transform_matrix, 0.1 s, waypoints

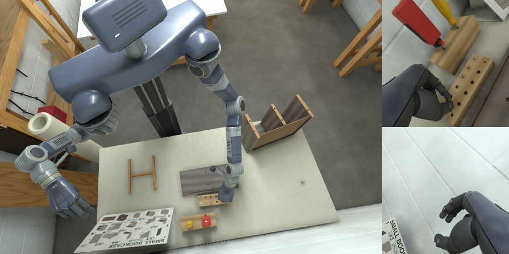R 297 -412 1334, 52 -1 -86, 82 27 50, 30, tips 15 24 124, 23 69 125, 6 69 126, -10 40 66, -21 39 59. L 494 40 864, 0 0 -100, -59 81 0, 0, tips 15 -37 124, 16 -55 126, 7 -44 68, -10 -41 60, -22 -40 55. Base. Camera 529 -74 2031, -37 15 -91, 54 84 -8
right matrix: -0.231 0.824 0.517 0.297 0.962 0.273 -0.006 -0.412 -0.146 0.496 -0.856 1.334; gripper: 0.030; thumb: 0.015 0.024 0.124; index: 0.023 0.069 0.125; middle: 0.006 0.069 0.126; ring: -0.010 0.040 0.066; little: -0.021 0.039 0.059
left matrix: -0.806 -0.592 0.002 0.494 -0.592 0.806 -0.003 0.040 0.000 -0.004 -1.000 0.864; gripper: 0.000; thumb: 0.015 -0.037 0.124; index: 0.016 -0.055 0.126; middle: 0.007 -0.044 0.068; ring: -0.010 -0.041 0.060; little: -0.022 -0.040 0.055
base: 0.000 0.000 0.000

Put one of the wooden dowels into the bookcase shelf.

right matrix: -0.232 0.821 0.521 0.297 0.962 0.273 -0.001 -0.411 -0.143 0.501 -0.853 1.333; thumb: 0.015 0.025 0.124
left matrix: -0.803 -0.596 -0.003 0.488 -0.596 0.803 0.003 0.067 0.001 0.005 -1.000 0.884; gripper: 0.001; thumb: 0.016 -0.042 0.124; index: 0.017 -0.049 0.124; middle: 0.007 -0.043 0.067; ring: -0.010 -0.040 0.060; little: -0.021 -0.040 0.054
base: 0.001 0.000 0.001
